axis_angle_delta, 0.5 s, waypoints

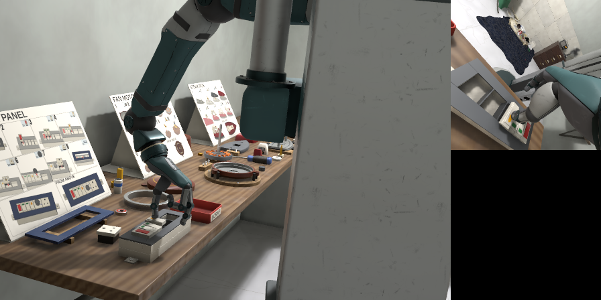R 288 365 78, -23 7 -97, -24 -97 -1, 36, tips 14 11 124, 15 82 125, 6 44 74. Base. Camera -842 162 504, 97 8 -22, 10 -99 10

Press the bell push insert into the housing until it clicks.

position: 0.1 -0.2 -1.5; rotation: -0.70 0.67 -0.23 0.2; gripper: 3.5; thumb: 0.2 0.1 0.0; index: 0.0 0.1 0.0; middle: 0.0 0.0 0.0
base: 0.0 0.0 0.0
